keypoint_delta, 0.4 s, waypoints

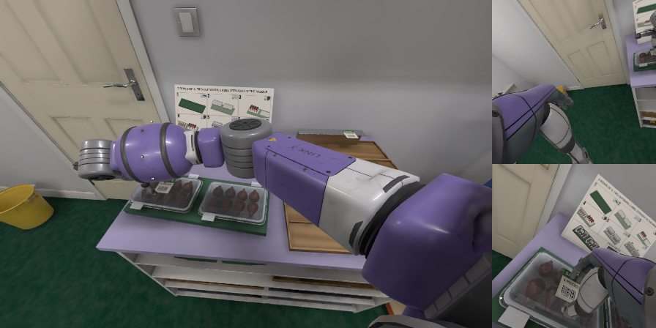R -275 417 356, 0 100 -1, 23 1 97, 47, tips 15 16 125, 24 77 126, 6 79 126, -10 40 66. L -530 169 -142, 0 100 0, 57 0 -82, 96, tips 15 12 123, 21 -106 124, 4 -106 125, -13 -107 122. Base. Head -34 42. Camera 1281, 0 68 74, 100 0 0

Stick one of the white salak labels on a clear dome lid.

R498496490492487467492507465t500500500i500501500m500499500r500500500 L500500500 E501500
